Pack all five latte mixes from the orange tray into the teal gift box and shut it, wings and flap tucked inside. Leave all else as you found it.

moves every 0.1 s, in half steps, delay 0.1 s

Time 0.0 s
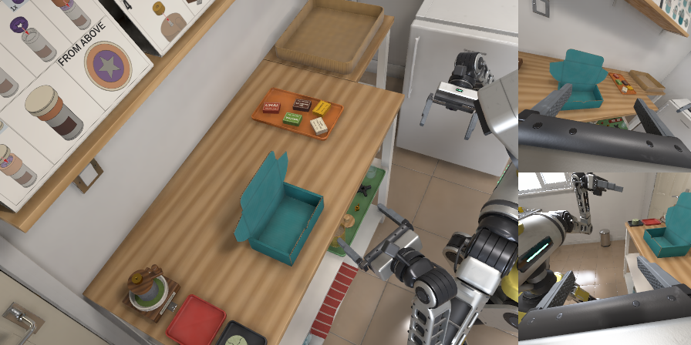C552 R588746454454531417411488544110e653789510 L521725377447523582581484557110e549782312

hold
R500496500 L500496500
R500484500e500484500 L500484500e500484500
R500468500e500466500 L500466500e500468500
R500454500e498456500 L500454500e498454498
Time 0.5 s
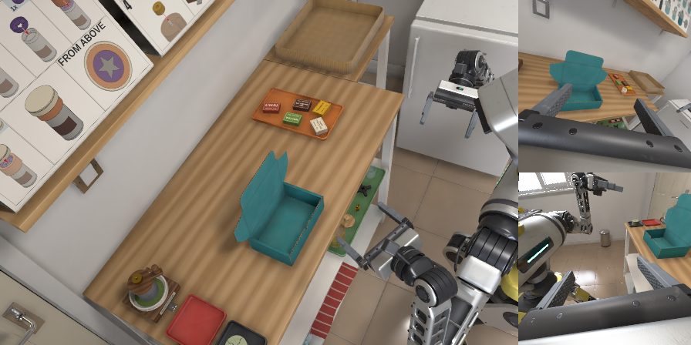C552 R588741454454531417411488544110e653785510 L521720377447522582581484557110e549778312

R500448500e495452503 L500450500e495448497
R500452500e496454503 L500452500e497452496
R500460500e500460500 L500458500e500460500
R500462500e502462500 L500462500e500462502
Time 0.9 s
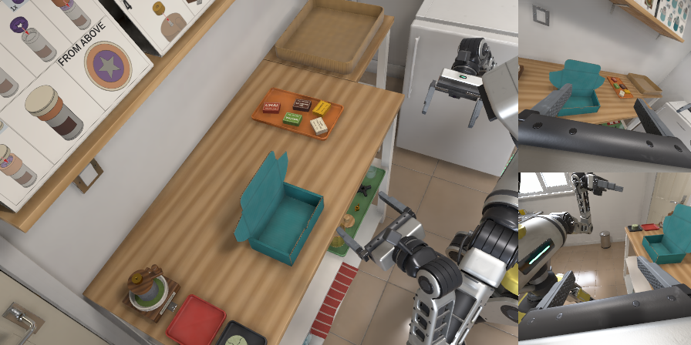C552 R588732454454531417411488544110e652775511 L521711377447522582581484556110e549768311

R500462500e502462500 L500462500e500464502
R500462500e502460500 L500462500e502462500
R500464500e502464498 L500464500e502464502
R500474500e507472494 L500474500e505476505
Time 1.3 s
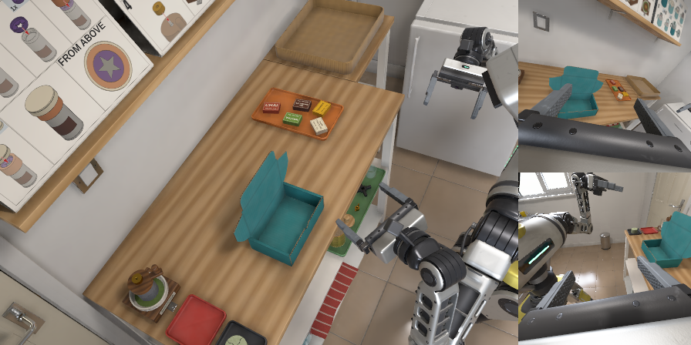C552 R588724454454531417411488544110e652766511 L521702377447523582581484557110e549759312

hold
hold
hold
hold
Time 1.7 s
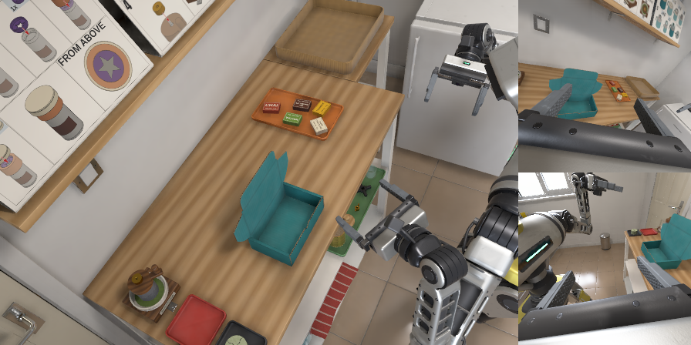C552 R588722454454531417411488544110e653765510 L521701377447523582581484557110e549758312

hold
B500500501
B500500506
B500500515
B500500526
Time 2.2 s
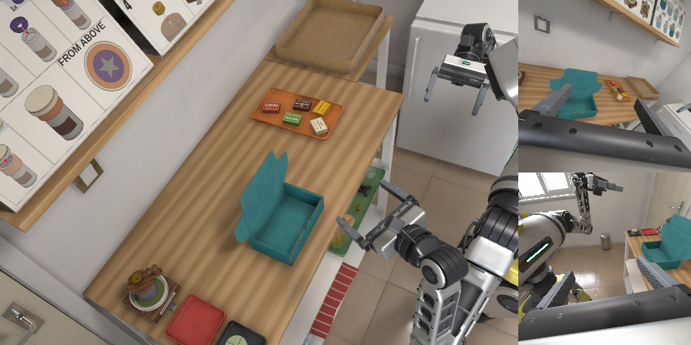C552 R588722454455531416411488543110e651765510 L521701375446523581580484558110e551758310

B500500537
L502500498 B500500546
B500500554
R500500498 B500500561
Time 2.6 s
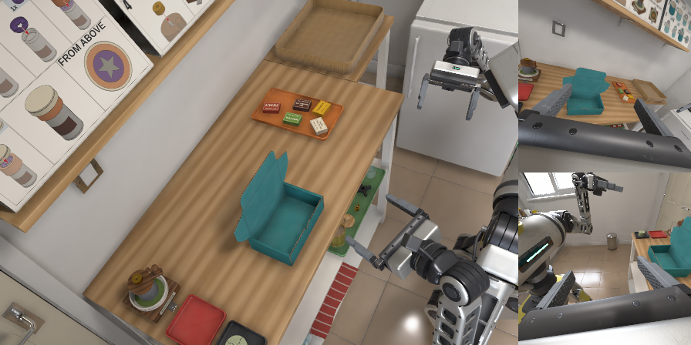C552 R581722448466531411406488532110e635765511 L525701361437523574573484567110e564758300

B500500568
L500500498 B500500573
B500500576
B500500578
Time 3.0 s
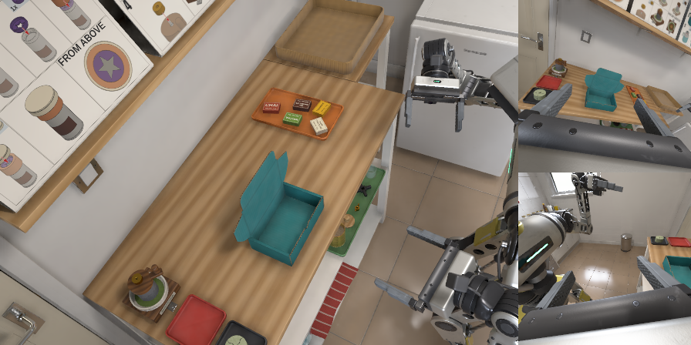C552 R572722434485531406401488511110e611765508 L535701338423522559557484581110e587758286

B500500579
B500500579
B500500577
B500500573
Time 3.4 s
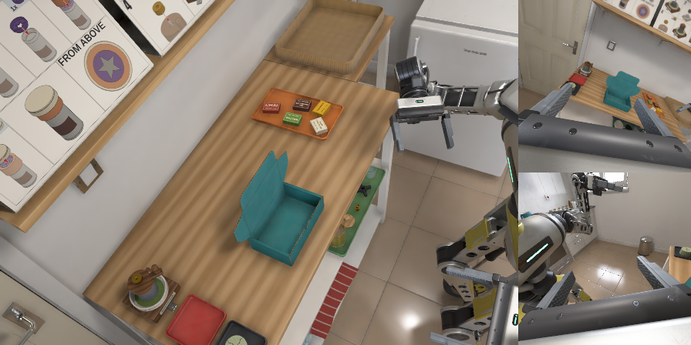C552 R565722418508531405402488487110e585765499 L552701316411522539536484592110e615758278

B500500568
B500500561
B500500554
B500500546
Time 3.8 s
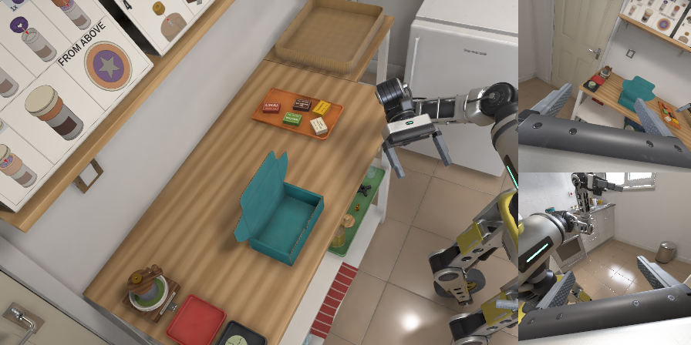C552 R562722402529531409407488466110e567765487 L572701299404522519515484598110e638758276

L498500502 B500500538
B500500528
B500500517
R498500502 L498500500
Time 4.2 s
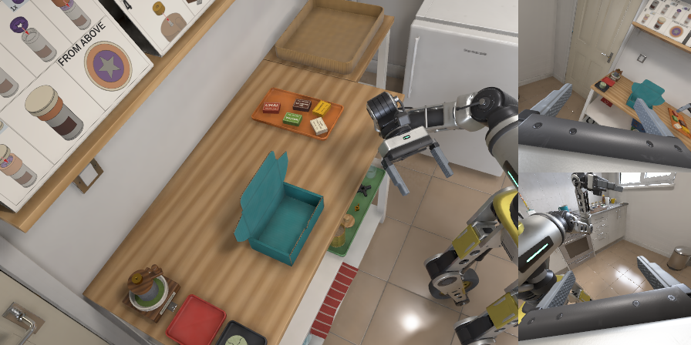C552 R562722395537531412410488458110e559765480 L581701294403522510506484599110e649758276

B508500501
B523500500
B538500500
B549500500
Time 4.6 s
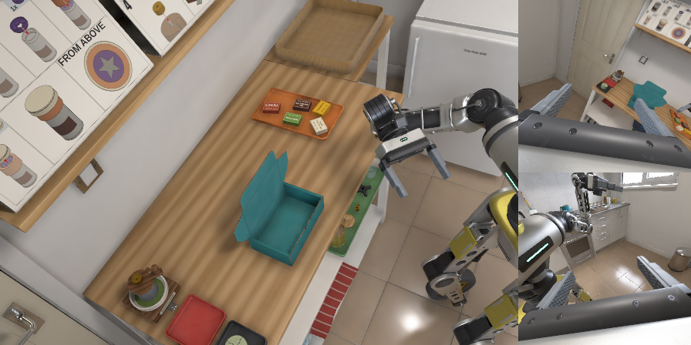C552 R557722394537531412410488458110e551765479 L576701293403522510506484599110e641758274

L496500501 B555500501
B555500501
B549500501
B538500500
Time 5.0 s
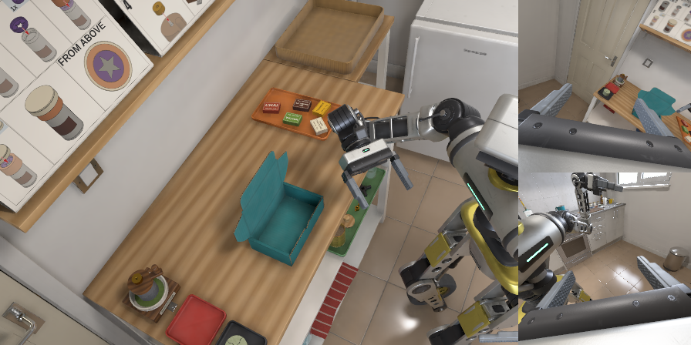C552 R530723388537531412410488458110e528765474 L549701287403523510506484599110e618758269

B524500500
B509500499
B500500493
B498500481
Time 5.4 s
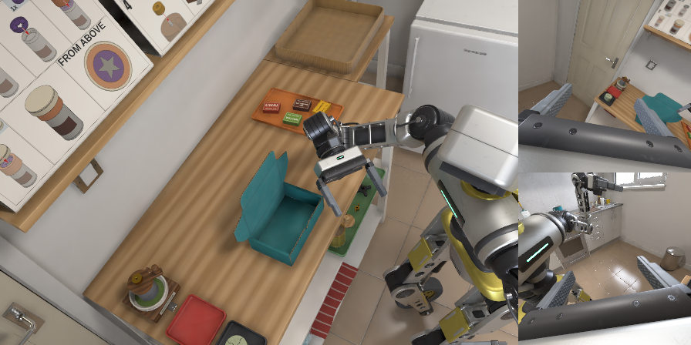C552 R525722387536531412410488458110e522765473 L542701286403523510507484599110e611758268

B499500467
B500500454
L498500500 B500500444
L498500502 B501500436
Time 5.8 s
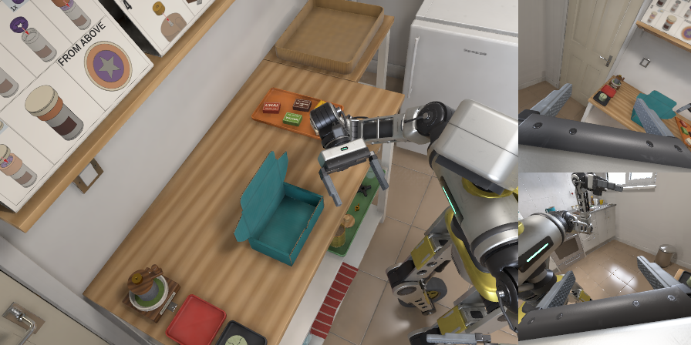C552 R525722396527531409406488468110e534765482 L532701293405523521517484597110e595758268

R500500502 B501500431
B500500427
B500500425
B500500426
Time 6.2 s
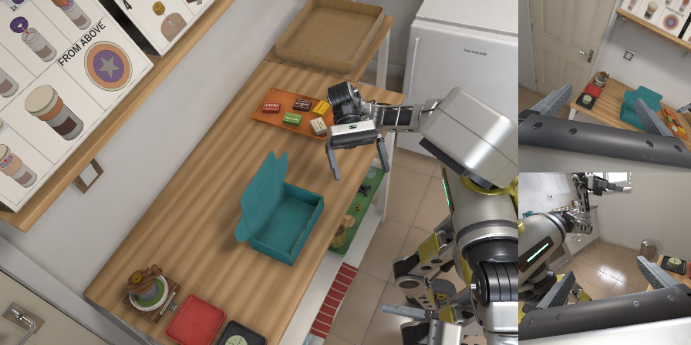C552 R528722412506531405401488489110e556765495 L513701310411523540538484591110e569758271

B500500430
B500500436
B500500444
B500500454
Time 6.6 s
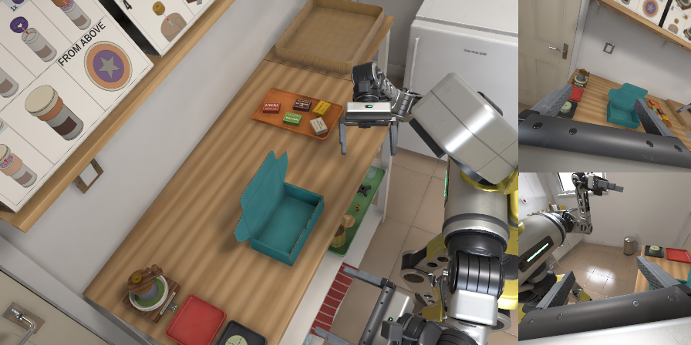C552 R535722427485531406401488512110e577765501 L497701332423523559557484580110e546758280

B500500466
R500500498 L502500498 B500500479
B500500491
L501500496
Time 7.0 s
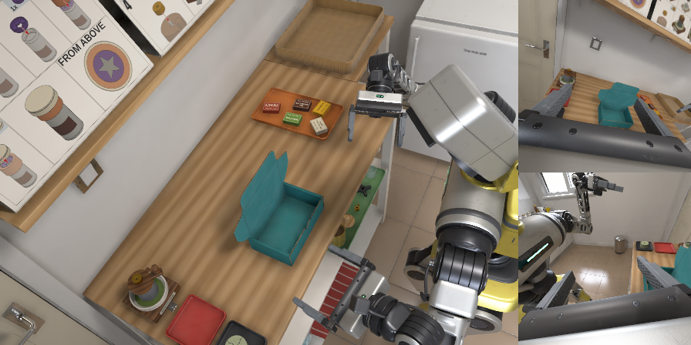C552 R538722432478531408403488519110e585765502 L493701339427523565563484576110e538758284

hold
L500500500
hold
hold
hold
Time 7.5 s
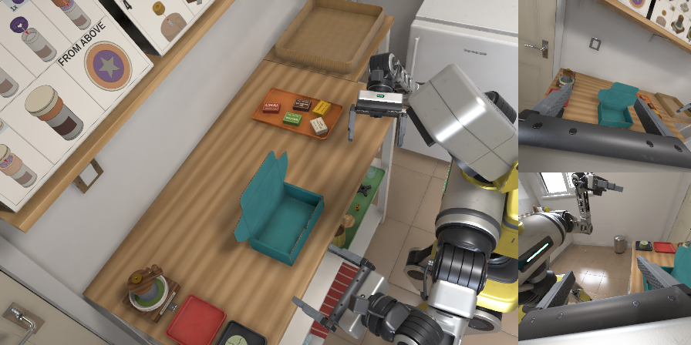C552 R538722432478531407403488519110e585765502 L493701339427522565563484576110e538758284

R492508512502508498500
R481516526501516496494
R472524542500524492500
R464532554502530489497
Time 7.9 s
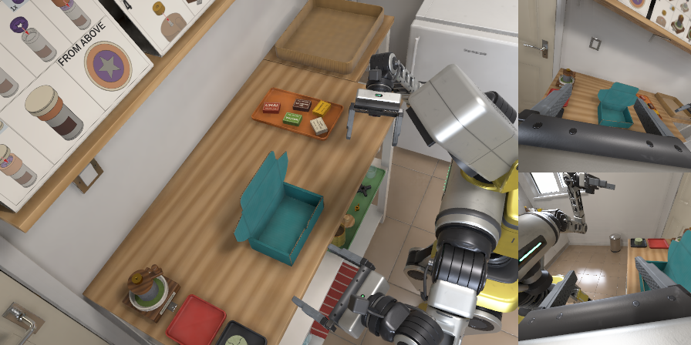C552 R534726437469533411405491529104e590765504 L493701339427522565563484576110e538758284

R461536559504532489500
R461534559504534489496
R461534559504534489500
R461536559504534489496
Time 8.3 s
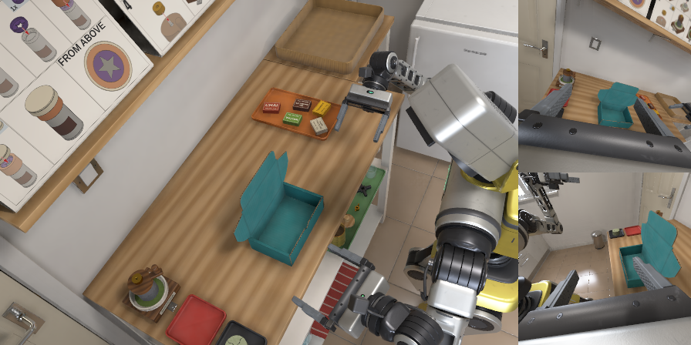C552 R526733450451538421415498552097e599765507 L493701339427522565563484576110e538758284

R461536561502534489500
R461536561502534489496
R461534561504534489500
R463534560504534487496
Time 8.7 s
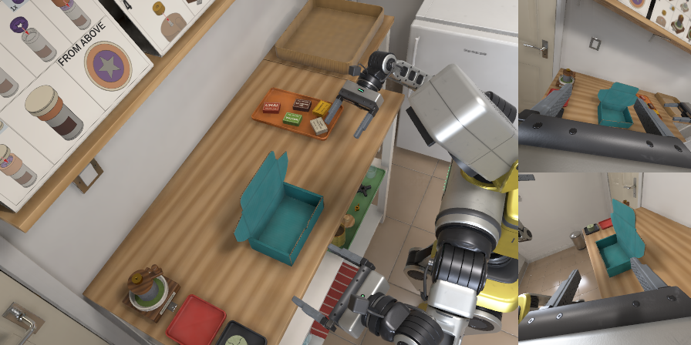C552 R517741463436544437431503572089e605764508 L493701339427522565563484576110e538758284

R464536562504534487500e511498502
R464536562504534489496
R464536562504534489500
R466536562504534489497
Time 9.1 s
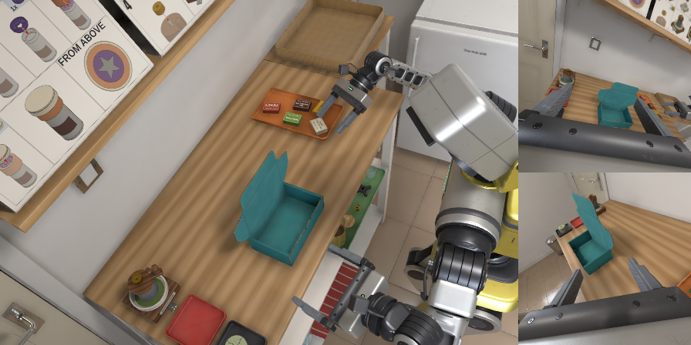C552 R509749477427552455452507587080e607763509 L493701339427522565563484576110e538758284

R466534562504534489500
R466534562502536489496
R468534562502534489500
R468534562504534489496
